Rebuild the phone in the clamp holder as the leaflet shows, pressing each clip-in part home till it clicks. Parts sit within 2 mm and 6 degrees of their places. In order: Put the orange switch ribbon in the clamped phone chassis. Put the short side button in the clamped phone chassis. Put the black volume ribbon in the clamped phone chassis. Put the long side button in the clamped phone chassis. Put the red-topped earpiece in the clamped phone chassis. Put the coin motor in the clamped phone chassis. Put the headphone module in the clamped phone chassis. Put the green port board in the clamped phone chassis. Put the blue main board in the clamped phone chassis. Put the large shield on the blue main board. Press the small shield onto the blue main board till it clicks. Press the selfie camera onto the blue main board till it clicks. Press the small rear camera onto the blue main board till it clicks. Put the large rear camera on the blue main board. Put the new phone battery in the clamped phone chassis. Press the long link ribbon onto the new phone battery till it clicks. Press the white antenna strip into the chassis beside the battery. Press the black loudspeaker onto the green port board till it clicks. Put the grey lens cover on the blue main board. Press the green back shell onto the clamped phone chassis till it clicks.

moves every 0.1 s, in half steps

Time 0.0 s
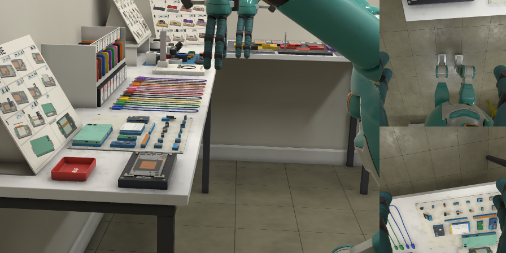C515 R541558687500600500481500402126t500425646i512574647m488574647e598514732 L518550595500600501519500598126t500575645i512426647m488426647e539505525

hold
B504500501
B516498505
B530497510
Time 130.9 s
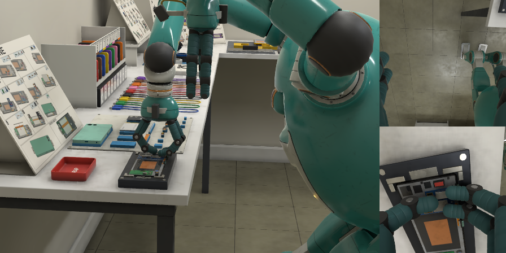C515 R485612612501600500598499479006t500486630i512511631m488507630e500520676 L507550524499600501509500600126t500575645i512426647m488426647e556527479

hold
R498500501
R498500501499502498500
hold
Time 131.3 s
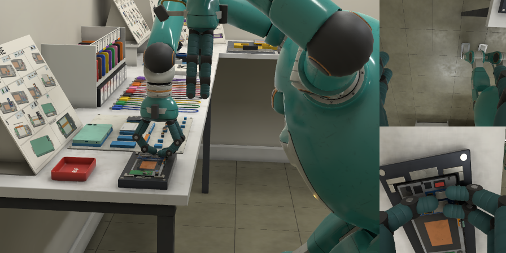C515 R485612612501600500598499479006t500486630i512511631m488507630e500520676 L507550524499600501509500600126t500575645i512426647m488426647e556527479

hold
hold
R500502500
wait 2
Rt500501500i500498499
Rt500501500i500499500
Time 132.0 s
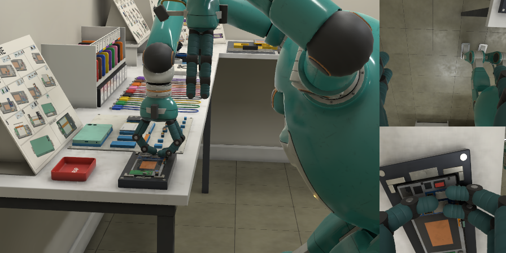C515 R485612612502600499598498478006t500486630i512511631m488507630e500520676 L507550524499600501509500600126t500575645i512426647m488426647e556527479

Rt500498500i500502500m500502500
Rt500497500i500503500m500503500
Rt500495500i500505500m500505500
Rt500492500i500508500m500509500
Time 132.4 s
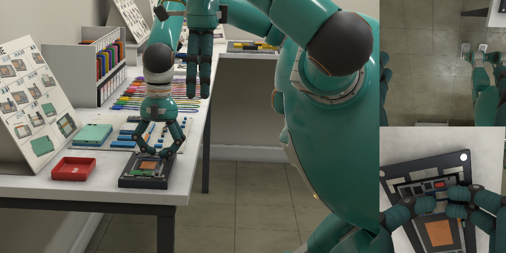C515 R485612612502600499598498478012t500483629i512513631m488511630e500520676 L507550524499600501509500600126t500575645i512426647m488426647e556527479

Rt500493500i500508500m500508500
Rt500494501i500507500
Rt500498501m500503501
Rt500502500
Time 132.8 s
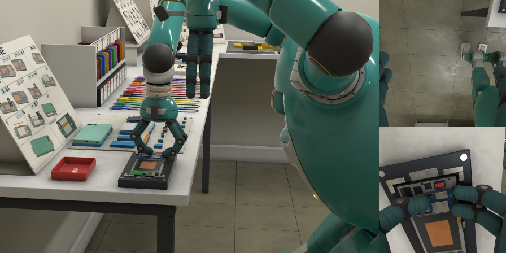C515 R485613612502600499598498478025t500477630i512520630m488518630e500520676 L507550524499600501509500600126t500575645i512426647m488426647e556527479

Rt500503500i500501501
Rt500503500
R500498500i500500501
R500494500
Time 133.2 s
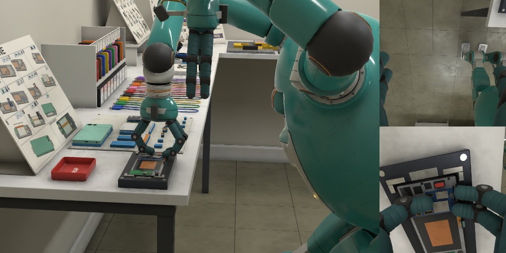C515 R485612612502600499598498478022t500480630i512520631m488518631e500520676 L507550524499600501509500600126t500575645i512426647m488426647e556527479

R500492500i500499501
R500492500i500498500
R500492500
R500494500
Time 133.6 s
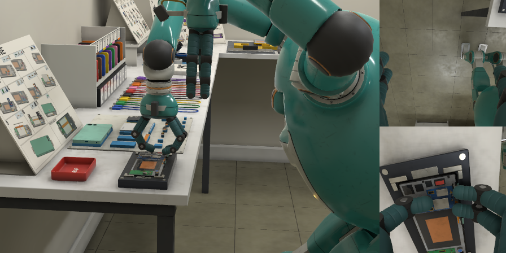C515 R485611612502600499598498479021t500480630i512519631m488518631e500519676 L507550524499600501509500600126t500575645i512426647m488426647e556527479

hold
hold
R509500500501500497500
R518502500
R521504501498500496500
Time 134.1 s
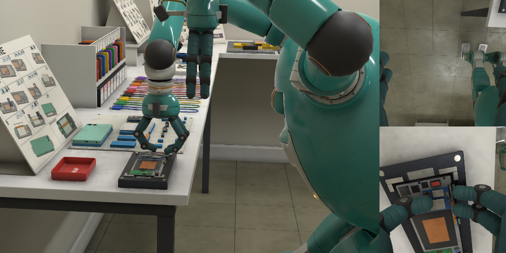C515 R487611612503600500598497479021t500480630i512519631m488518631e500519676 L507550524499600501509500600126t500575645i512426647m488426647e556527479

R519504502498500496500
R512512501
R503518501
R500518500
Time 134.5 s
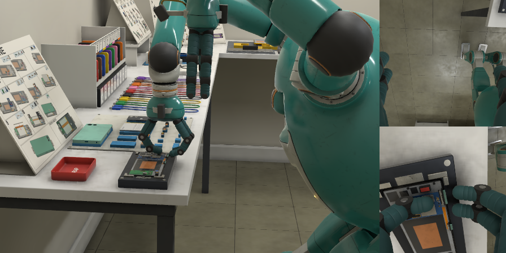C515 R489612612504600499598496479020t500481629i512519631m488518631e500520677 L507549524499600501509500600126t500575645i512426647m488426647e556527479

R502520499
R502520499
R502518499t500498504
hold
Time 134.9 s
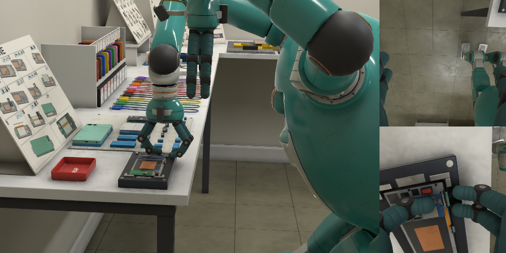C515 R489613612503600499598497478019t500483626i512519631m488518631e500520677 L507549524499600500509500600126t500575645i512426647m488426647e556527479

Rt500496506
R506506499
R506498499t500495507
R502494499t500495506
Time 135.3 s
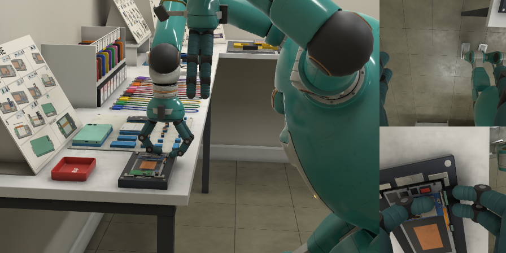C515 R489613612503600499598496478020t500481628i512519631m488518631e500520677 L507550524499600500509500600126t500575645i512426647m488426647e556527479

R500492500
R498494501
hold
Rt500499500
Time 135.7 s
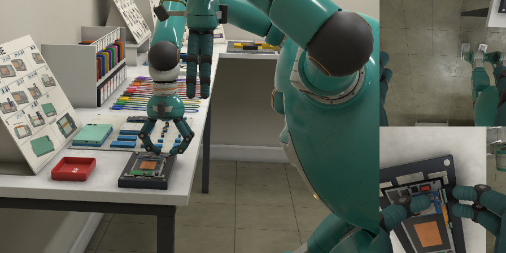C515 R490611612504600499598496479024t500478633i512519631m488518631e500519677 L507549524499600501509500600126t500575645i512426647m488426647e556527479

R500500500t500500499
Rt500505498i500497500m500497500
R500494500t500505496i500498499m500498499
R501488502t500505498i500497500m500498500
R500482509t500502498i500498499m500499499
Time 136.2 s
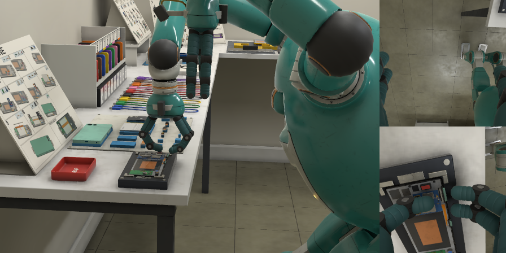C515 R490610612504600499598496479017t500482630i512517631m488516630e501519678 L507549524499600501509500600126t500575645i512426647m488426647e556527479

R497480521t500501500i500499500m500499500
R495480542500502500500t500500499i500499499m500498499
R494484562t500499500i500500501m500500501
R492492586501502502500t500501500i500499500e523482573
